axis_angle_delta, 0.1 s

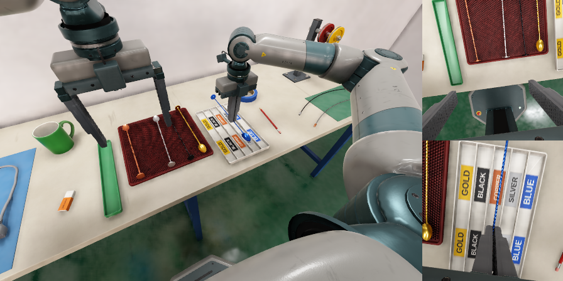R 541 -334 75, 0 1 -100, -1 -100 -1, 3. L 442 -13 245, 0 0 -100, 0 -100 0, 128. Camera 126 -37 517, 59 -30 -75, -45 -89 0

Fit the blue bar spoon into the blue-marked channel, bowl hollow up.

right position: -0.8 -5.3 -1.7; rotation: -0.77 0.26 0.58 0.6; gripper: 0.0
left position: 0.0 0.0 0.0; rotation: -0.79 -0.57 0.24 0.1
